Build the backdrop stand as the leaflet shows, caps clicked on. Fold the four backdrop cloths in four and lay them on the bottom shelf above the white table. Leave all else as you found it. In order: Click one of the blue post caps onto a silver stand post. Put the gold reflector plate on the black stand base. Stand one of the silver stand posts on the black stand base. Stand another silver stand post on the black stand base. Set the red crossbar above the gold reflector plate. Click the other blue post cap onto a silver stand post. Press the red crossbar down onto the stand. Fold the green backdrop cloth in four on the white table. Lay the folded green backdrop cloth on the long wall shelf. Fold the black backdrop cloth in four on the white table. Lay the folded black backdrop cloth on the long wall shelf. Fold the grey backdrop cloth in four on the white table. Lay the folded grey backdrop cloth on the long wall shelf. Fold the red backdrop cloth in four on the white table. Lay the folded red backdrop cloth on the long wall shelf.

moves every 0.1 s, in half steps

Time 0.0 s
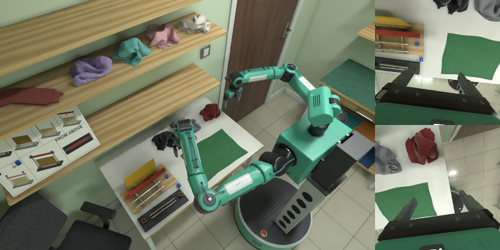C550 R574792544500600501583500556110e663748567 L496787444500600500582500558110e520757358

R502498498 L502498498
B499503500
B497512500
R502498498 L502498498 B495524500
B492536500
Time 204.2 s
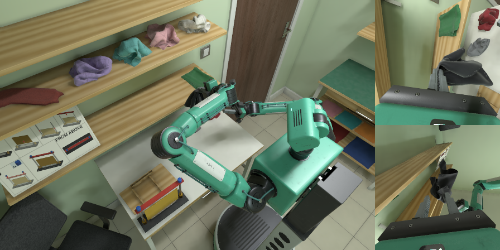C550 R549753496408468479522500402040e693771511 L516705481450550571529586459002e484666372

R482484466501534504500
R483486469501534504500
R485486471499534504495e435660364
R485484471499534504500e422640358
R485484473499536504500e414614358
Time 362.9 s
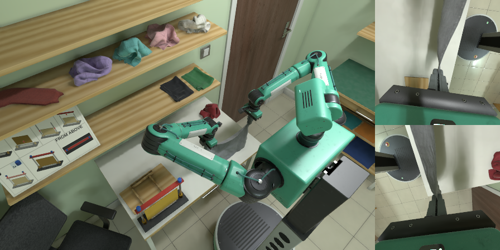C550 R595788497501600500443501582002e675699527 L527789447500600501558501418002e470687392

R475528536 L473528538
R470526543e471510505 L470526543
R468528543e464506506 L470526543
R470530541 L470530541
R470534539 L470532541
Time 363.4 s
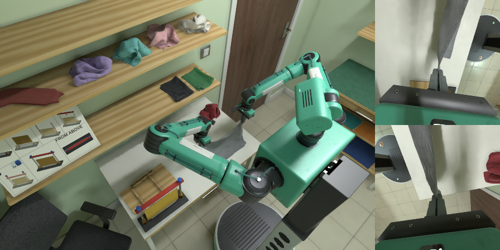C550 R588796507501600499443501582002e668701528 L520797457500600500558500418002e471693396

R472540540 L472540540
R472538540 L472538540
R470540539 L472538540
R471540537 L470538539e514532525
R473540538e459524501 L470538539e515532529
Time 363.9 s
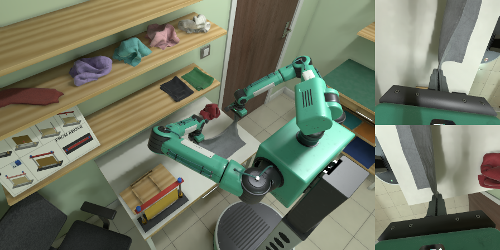C550 R580807518501600499443501582002e660708528 L512808468500600500558500418002e473702402

R472540540 L472538540
R472538540 L472538542502502502500
R473540536 L473540538
R478530531 L478530531
R486522522 L484520521
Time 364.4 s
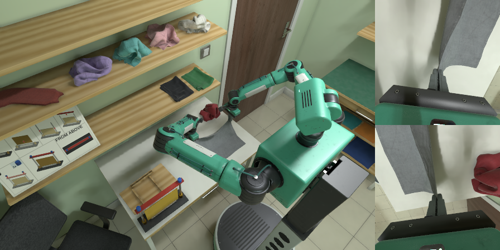C550 R572819529501600499443501582002e651715528 L504820479500600500557500418002e477711408

R492510511 L492510511
hold
hold
hold
hold
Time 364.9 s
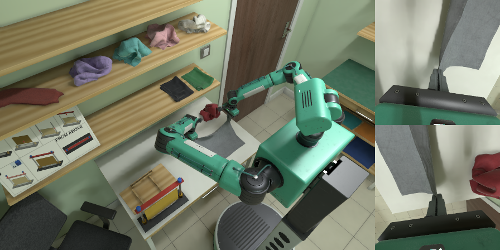C550 R571820531501600500443501582002e650716527 L503821481499600500557501418002e478712409

hold
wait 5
R506500491504500503500 L506502489502500500500
R513502482506500503500 L514504478504500503500
R523506472507498505500 L525506464507498505500
R529508465509496506500e520496502 L532508457509498506500e486510477
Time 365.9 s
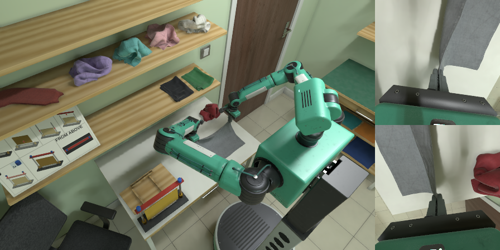C550 R573821529499600502443498582002e653716528 L505822479498600502558503418002e477712407

R530510461511496508500e520496502 L535510453511498506500e485516473
R527510462511496508500 L533514453511498506500
R527514464509496508500 L531518455509498506500e489520480
R526520466509498506500 L530522459509498506500e490540476
R524522470509498508500 L528522460509498508500e492542476
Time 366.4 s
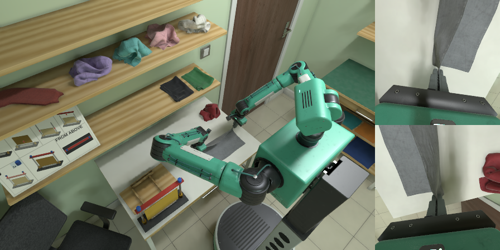C550 R581825519492599512441486579002e659716528 L514826466491599512560515421002e473717400

R522522469509496508500 L528524460511498508500e498532487
R522522469511496508500 L525526462511496508500
R521524471511496508500 L525526462509496508500
R521524475509496508500 L525526466509498508500
R518524477509498506500 L522526469509498508500
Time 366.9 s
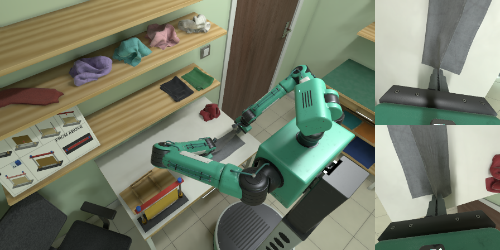C550 R586832512484597519440475576002e664722527 L521833457484597520560526425002e473725397

R516524479509498506500 L519526473509498506500
R514524478507498505500 L517524475507500505500
R514524480507498505500 L515524474505500505500
R512524480505500505500 L514524478505500505500e506540487
R512524480505500505500 L514526480507500505500e505552474
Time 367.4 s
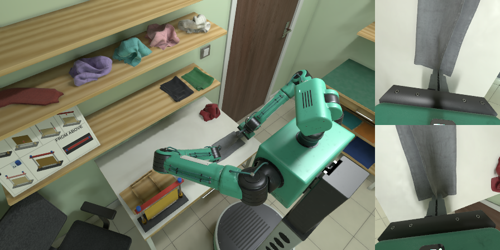C550 R590838508480595525440468573002e667730525 L525839452479595525560533427002e474734395

R511522482507500505500 L514526480508500503500e506546477
R509520483 L511520482506498503500e506532487
R506512489504498503500 L508512487504498503500
R503506494 L505506493
hold
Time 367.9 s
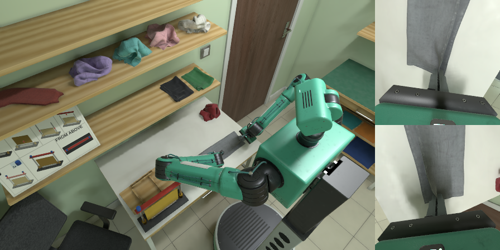C550 R592843504476593528441463572002e669734523 L527844448476593529560538429002e475742391

hold
hold
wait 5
R500498498502500500514 L500498498502500500514
hold
R500498498500500500500 L500500498500500500500
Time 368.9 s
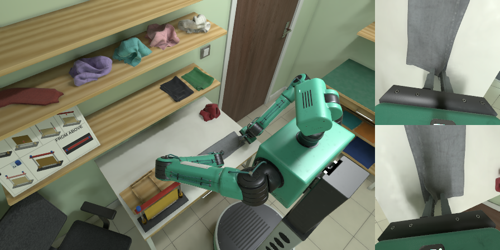C550 R592843504476593529441463571016e668735523 L527844448476592529560538429016e475742391

hold
R503498496 L503498494
R508498489 L506496487
R514496478e502500500 L512496478
R520494469e504502499 L520496471
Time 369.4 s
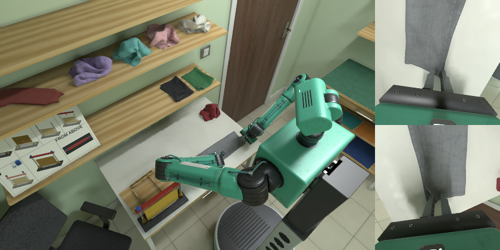C550 R594843502477593529441463571016e669735523 L529844446476593529560538429016e475742390

R520482471498500498500 L520484471498500500500
R514464478493500495500 L514464478493500495500
R506446491488500490500e517470505 L508446491488500490500
R498436498484500487500e515464507 L502436500482500487500
R493440495484506487503 L503440509482504487503
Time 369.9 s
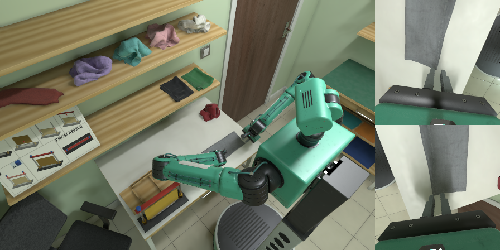C550 R596833498483596521439473574016e673729524 L532834442482596522561528426016e472735389

R485456491487516494500 L505454519486514489500
R480474486490524500503 L507472528489526492503
R479488484493530505500 L510488534492532497500e508466536
R475494481495534507503 L512498537494534497503e515472541
R475500481497536508500 L513500539494536497500e517480540
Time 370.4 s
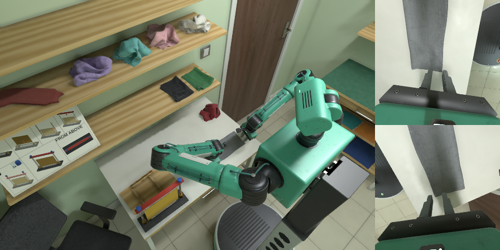C550 R592827495487598516454480586025e670729525 L533828449491598515547518414025e473725397

R473502481497536508503 L513500541494536497503e518482538
R471502479497536506500 L513502539494536497500
R471500479497534506503 L513502539495536495503
R473502479497534508500 L512502537495536495500
R475502479495534507503 L512500537494536497503
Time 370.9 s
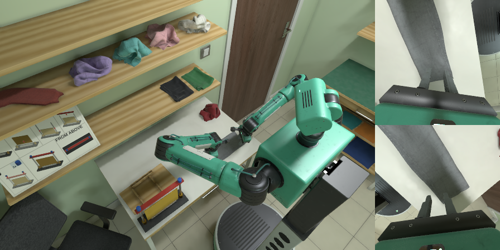C550 R584828490486597517488481597031e665736523 L537829460501599511514511402031e477721406

R473502479495534507500e477524494 L514500537494536497500
R473502481497536508504e473524493 L513500539494536497503
R473502481497536508500 L513500539494536497500
R473500479495534507503 L511500539494536497504
R473500479497534508500 L512502537494536497500e529504532
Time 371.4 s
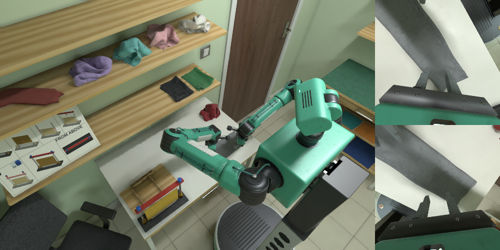C550 R577828485485597517521486597041e659743521 L540830471506600505481506402041e484721414

R474502477497534508503 L514502537494536497503e531508532
R473502479497534506500 L514500537494536497500e528508527
R473502479495534505503 L512500537494536497503e528514525
R471500480495536507500 L511500539494536497500e532518526
R473502479497536508503 L514500537494536497503e532518524
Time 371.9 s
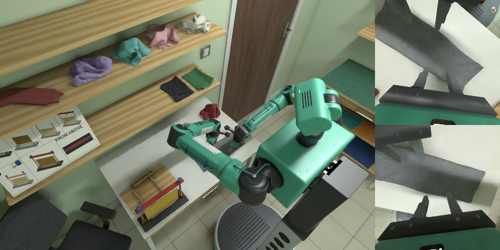C550 R570829480485597518551492586047e654751517 L543830481510599496450502413047e491723422

R473502479497534508500 L514502535494536497500e536524525
R473502479497534508504 L512500537496536497503e536522525
R473500479497534508500 L512500537496536497500e540520528
R477502482497532506500 L510500534494534497500e542520526
R481500484497526506500 L507498528496526497500
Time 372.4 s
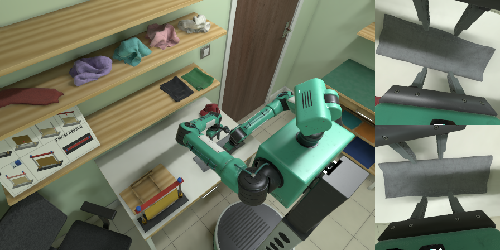C550 R563830475485597520575498566054e648759512 L546831491511599488425500433053e501728429

R488500490497516504500 L505498517498518498500
R495500493
R498498498500502500500 L500498500500502500503
L498498498
hold
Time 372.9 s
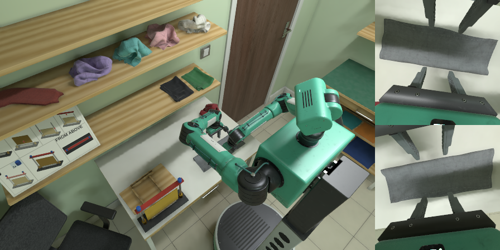C550 R561830474485597520580500560054e647760511 L547831493511598486420500440056e504729430

hold
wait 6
R501506496 L501506496
R501516496 L503516494
R500530498 L505530493
R500536498 L506536491
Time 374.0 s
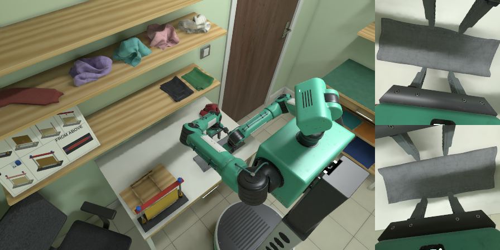C550 R561834474485597520580500560054e647762510 L547835493511598486420500440056e505732430

R500538498 L506538491
R501534496e495510493 L505532495
R500528498 L503528494
R498522498 L501524496e514514503
R500518498 L500518498
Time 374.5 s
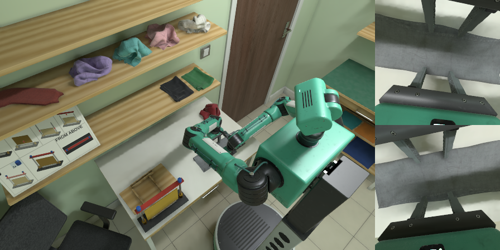C550 R561843474485597520580500560054e647765508 L548844491511598486420500440056e508737430

R500512498 L500512498
R500506498
hold
hold
hold
R500504498 L500504498
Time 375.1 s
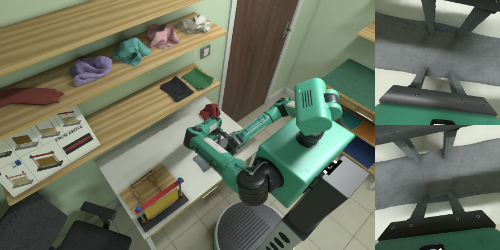C550 R561845474485597520580500560054e647766507 L548846491511598486420500440056e509738430

R500508498 L500508498
R500508498 L500506498
hold
hold
hold
R500500498 L500502498
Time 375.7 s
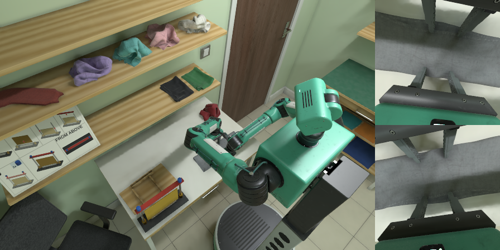C550 R561846474485597520580500560054e647766507 L548847492511598486420500439056e509740430

R500502498 L500504498
hold
R500502498
hold
hold
R500502498500500500490 L500502498500500500490
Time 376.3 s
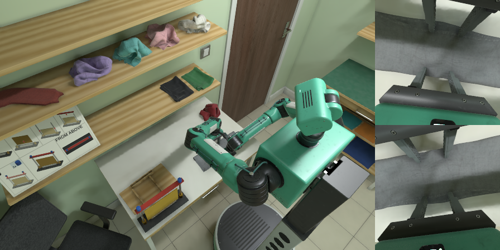C550 R561846474485597520580500560051e647766506 L548848492511598486420501439056e510740430

hold
hold
hold
hold
L501502496500500500497
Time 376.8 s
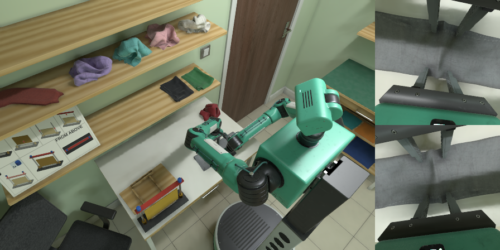C550 R561846474485597520580500560044e646766506 L548848492511598486420501439043e510740430

hold
hold
R500502498500500502490 L499502496500500500490
hold
R500502498500500500500
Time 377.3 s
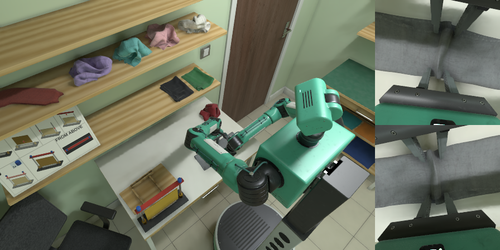C550 R561846474484597520580500560034e647767507 L548848492511598486420501439033e509740430

hold
hold
R500502498500500500490 L500502498500500502490
hold
R500502498500500500497
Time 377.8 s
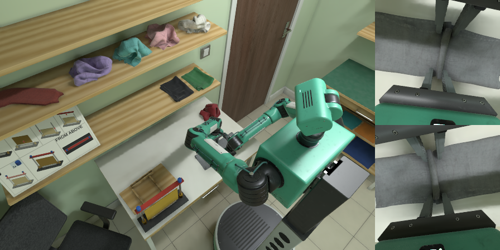C550 R561846474485597521580500560021e647767506 L548848492510598486420500439023e510740430

hold
R500502498500500500490 L499502496500500500490
hold
L499502496500500500497
hold
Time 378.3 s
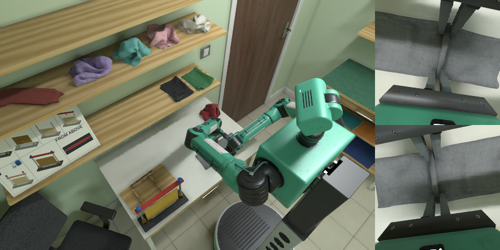C550 R561846474484597521580500560012e647767506 L548848492511598486420500439011e510740430

R500502498500500500494 L501502496500500500495
R500502498500500500494 L500502498500500500495
L498502498
hold
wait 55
R501494496 L498492498
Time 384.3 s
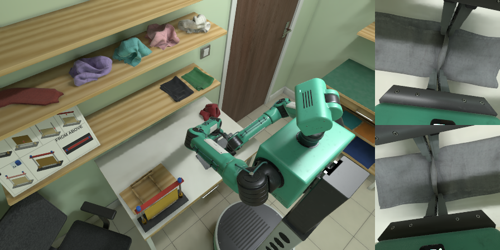C550 R561846474484597521580500560005e647767506 L549847492511598486420500439005e510740430

R503482496 L499482496
R500468498 L498468498
R500460498e497480514 L500458498
R500454498 L500454498
R500454498 L501454496e486468501
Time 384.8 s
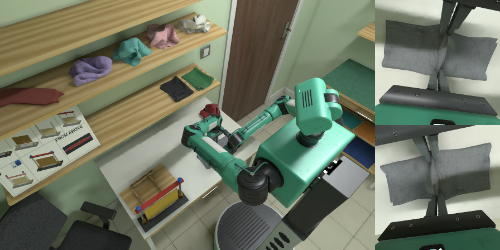C550 R561837474484597521580500560005e647763509 L548838492511599487420500439005e506735430

R500452498 L501454496e486468501
R501452496 L501452496e487468502
R501446496 L501446494
R501442494 L501440494
R501436492 L501436492
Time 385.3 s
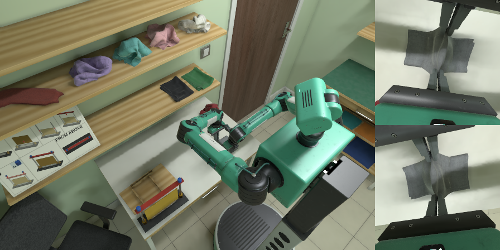C550 R561824474484597520580500560005e647759512 L549825491510599487420500440005e501725430

R501430492e491474517 L502432490
R501430492e489470516 L500430488e478454496
R501430492e489472514 L502430490e485454495
R502430490e488474512 L504428491e487456496
R502430490e488476512 L504432491e487462494
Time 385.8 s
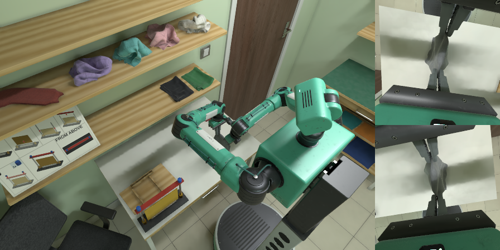C550 R562805472484597520580500560005e644752516 L549806489510599487420500440005e496713428

R501442492e488478510 L501444492e489470494
R501458494 L501458492e494480497
R499478496 L501478494e496494497
L500490498
R500500498
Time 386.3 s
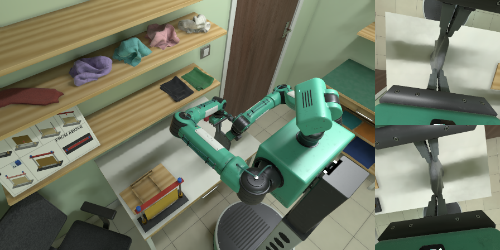C550 R562798471484597520580500560005e642748517 L549799488510599487420500440005e494707426

hold
hold
hold
hold
hold
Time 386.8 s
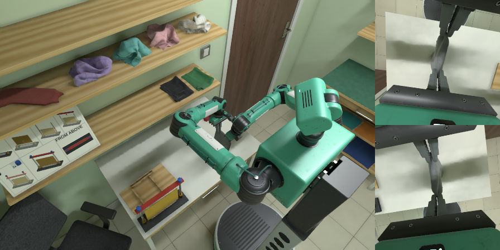C550 R562798471484597520580500560005e642748517 L549799488510599487420500440005e494707426

hold
hold
hold
hold
hold
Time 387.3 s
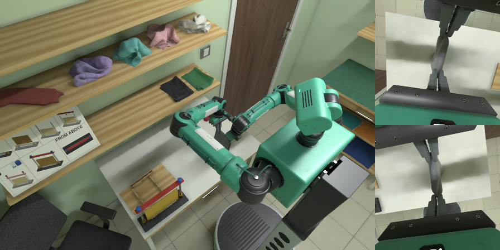C550 R562798471484597520580500560005e642748517 L549799488510599487420500440005e494707426

hold
hold
hold
hold
hold
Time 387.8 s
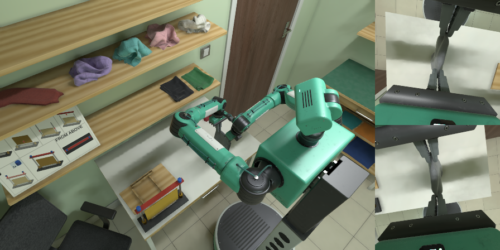C550 R562798471484597520580500560005e642748517 L549799488510599487420500440005e494707426

hold
hold
hold
hold
R496488497502492498500 L494488491500492498500
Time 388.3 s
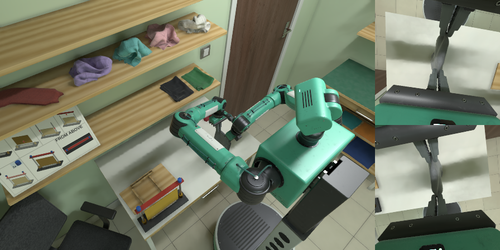C550 R562798471484597520580500561005e642748517 L549799488510599487420500440005e494707426

R491476496505484497500 L484478485503484496500
R481464492507476497500 L472464477507476495500
R475456491509470496500 L465456471509470494500
R475450491509468494500 L461450469509466494500e448462442
R475448491509466494500 L461448469509466494500
